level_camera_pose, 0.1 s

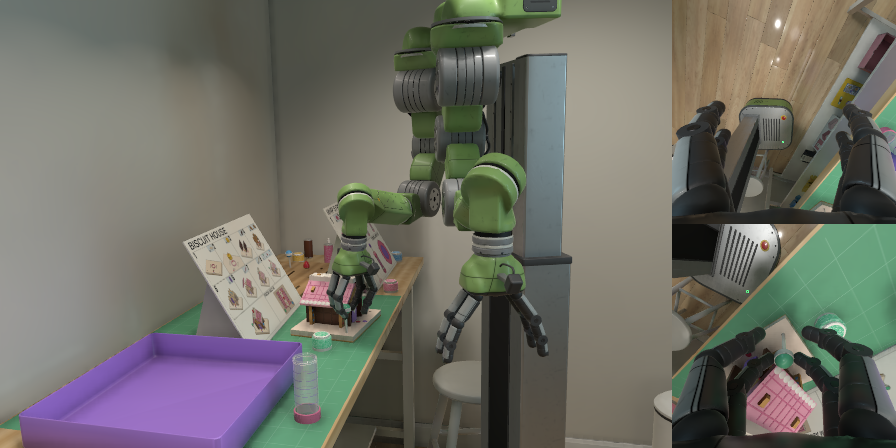R 19 414 1299, -8 99 10, -81 -1 -58, 40, tips 18 -28 147, 18 28 147, -18 18 150, -18 -19 149. L 229 340 846, 0 100 0, -100 0 -9, 126, tips 18 74 147, 18 -74 147, -18 -74 147, -18 74 147. Base. Camera 496, -1 16 99, 100 3 0
R505604575492599510419499442040t500500500i500500500m500500500r500500500 L557585462500600500400500491126t500500500i500500500m500500500r500500500 B500500500

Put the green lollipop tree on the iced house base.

Ri500501500m500488497r500511497
